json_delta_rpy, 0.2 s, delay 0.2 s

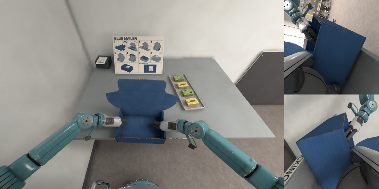R 433 -117 25, 52 10 -85, 6 99 16, 68, tips 15 5 124, 21 88 125, 4 89 126. L 457 138 28, 53 -9 -85, 5 100 -7, 6, tips 16 -46 122, 21 -66 125, 4 -67 124. Base. Head 0 48. Camera 121 0 644, 67 0 -75, 0 -100 0

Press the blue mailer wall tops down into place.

{"right": {"position": {"x": -5.5, "y": -0.5, "z": 19.3}}, "left": {"position": {"x": -0.1, "y": 0.1, "z": -0.7}, "grip": 0.00}}
